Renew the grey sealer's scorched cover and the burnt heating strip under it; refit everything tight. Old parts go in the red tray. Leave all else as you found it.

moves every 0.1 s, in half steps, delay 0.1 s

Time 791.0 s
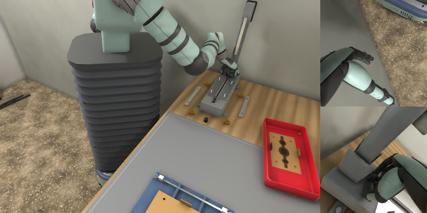C539 R590636479505599509587500451007t515525591i515553592m505536562e534587420 L419715564428567518431429487081t513510603i518411604m503411605e420599540

Rt500499500i500499499
Rt501510495i502487493m500500499
Rt503522487i505477484m500500497
Rt504529479i507473476
Rm500500497
Rt505529478i508472475m500500497
hold
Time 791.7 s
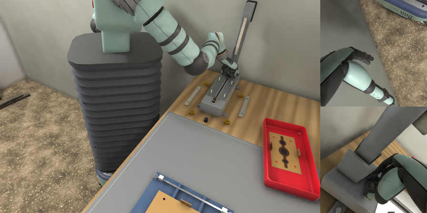C539 R590636479505599509587500451004t515527590i515552592m505536559e534587420 L419715564428567518431429487081t513510603i518411604m503411605e420599539

Ri508471474m500500497
R500496500
R500494500
R500492500t504528477i508471473m500500498
R500488500
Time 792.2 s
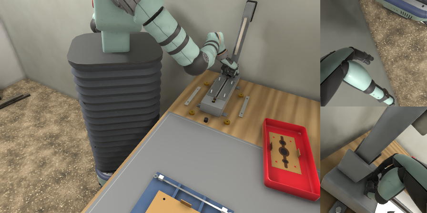C539 R590636479505600509587500451004t515528591i515552592m505536555e534587420 L419715564428567518431429487081t513510603i518411604m503411605e420599540

R500486500
hold
R500484500i508471472m500501499
R499484498
hold
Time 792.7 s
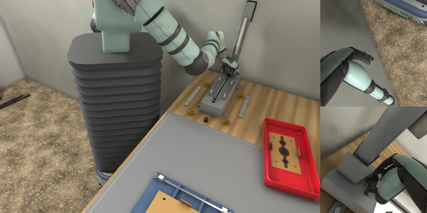C539 R590635479505599509587500451003t514528591i515552593m505537553e534587420 L419715564428567518431429487081t513510603i518411604m503411605e420599539

R502494499
R499492498
R497492499
R499492498
R499490498
